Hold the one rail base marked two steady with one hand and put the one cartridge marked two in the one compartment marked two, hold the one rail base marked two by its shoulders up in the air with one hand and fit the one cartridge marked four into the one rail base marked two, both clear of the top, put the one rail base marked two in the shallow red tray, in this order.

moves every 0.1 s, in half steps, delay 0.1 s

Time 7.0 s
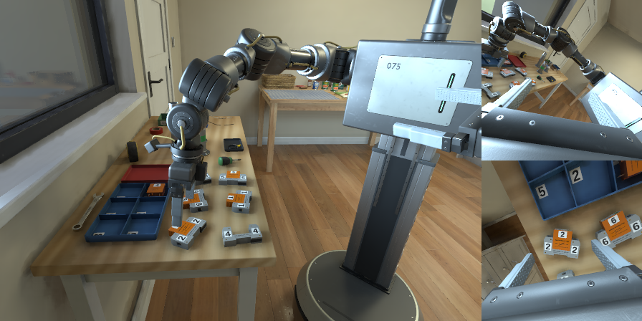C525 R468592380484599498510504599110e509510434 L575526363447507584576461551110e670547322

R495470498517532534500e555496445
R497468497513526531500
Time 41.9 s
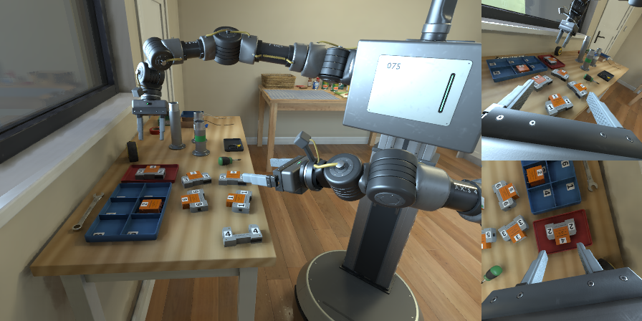C525 R425582462503592460400500491058e487508502 L512575400426526562564500577102e625565349

hold
hold
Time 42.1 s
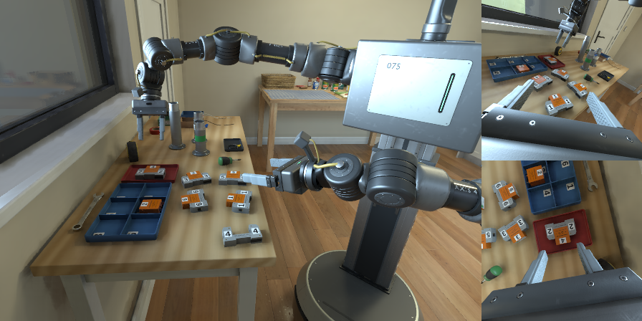C525 R425582462503592460400500491058e487508502 L512575400426526562564500577102e625565349

done
